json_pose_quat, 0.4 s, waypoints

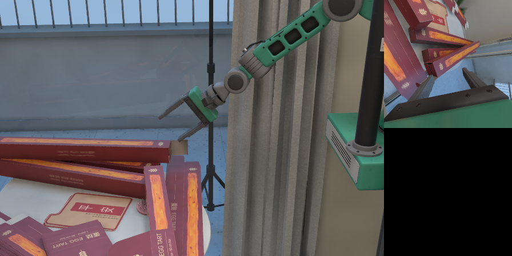R 262 650 164, 13 77 -63, 11 62 78, 83. Camera -1196 613 824, 91 -2 -42, -2 -100 -1
{"arm": {"position": [0.262, 0.650, 0.164], "rotation": [0.037, 0.078, 0.898, 0.431], "gripper": 0.083}}

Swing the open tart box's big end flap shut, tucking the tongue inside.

{"arm": {"position": [0.303, 0.630, 0.136], "rotation": [0.036, 0.077, 0.899, 0.430], "gripper": 0.069}}
